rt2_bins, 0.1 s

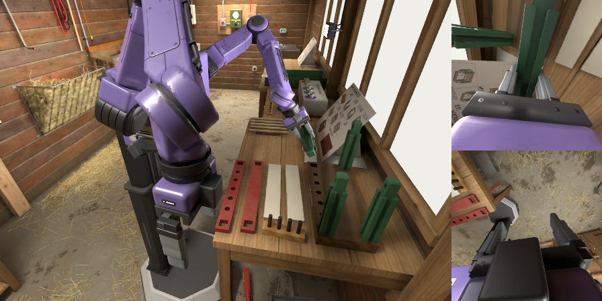R 367 -459 328, 0 0 -100, 0 -100 0, 94. L 521 246 158, 56 8 -83, -81 -15 -56, 39. Base. Camera 505 -679 638, -30 80 -53, 94 34 -2

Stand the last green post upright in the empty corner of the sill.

0 128 128 128 128 128 128 0 132 127 131 145 119 112 175 128 128 128
